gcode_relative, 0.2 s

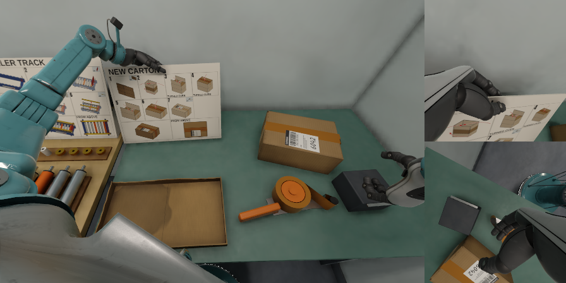R 502 -206 237, 83 17 -53, -52 -11 -85, 50, tips 15 14 124, 21 79 125, 4 79 125. L 598 484 258, 29 -82 -50, -78 -50 38, 0, tips 17 -40 124, 22 -52 125, 5 -52 125. Base. Head 28 50. Camera 146 36 576, 57 30 -77, 47 -88 0

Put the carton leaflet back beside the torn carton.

T1 G91 G1 X0.0 Y0.0 Z0.0 A0.0 B0.0 C0.0 S49.6
T2 G91 G1 X-12.2 Y-11.3 Z13.0
